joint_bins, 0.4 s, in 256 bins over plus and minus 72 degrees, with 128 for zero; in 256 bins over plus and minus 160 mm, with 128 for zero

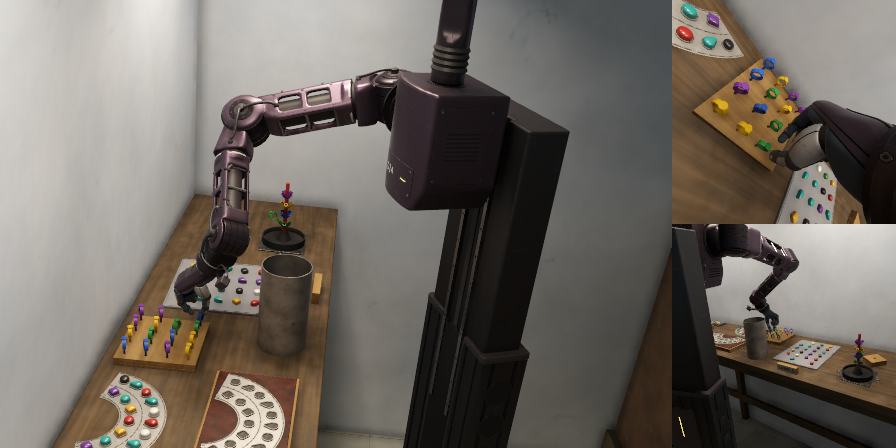R joints 77 23 -125 92 47 -72 109, 466 -125 932, -25 -16 -96, 91 -38 -17, 5, tips 13 26 105, 13 52 105, 5 36 62, -8 34 55, -18 32 50. Torso joints 861. Base. Camera 683 1199 1740, -32 -86 -41, -95 31 10

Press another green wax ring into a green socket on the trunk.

126 127 128 125 127 129 128 20 128 126 128 128 129 128 128 128 128 128 128 128 128 128 128 128 128 128 128
